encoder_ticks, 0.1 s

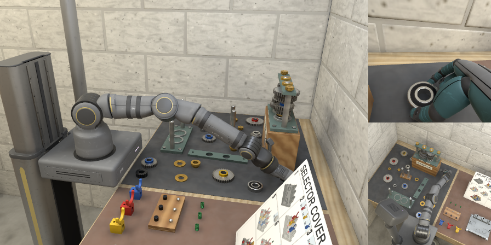R joints -14 81 -32 41 62 17 17, 766 55 836, 34 46 -82, 81 -59 0, 30, tips 13 9 105, 13 67 105, 5 37 57. Torso joints 556. Base. Camera 580 -900 1478, -19 89 -41, 98 20 0
1886,2966,1682,2519,2755,2243,2246,30,13,9,105,13,67,105,5,37,57,556,0,0,2048

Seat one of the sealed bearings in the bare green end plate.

1883,2951,1686,2536,2756,2242,2237,16,15,35,100,16,41,99,5,37,56,556,0,0,2048
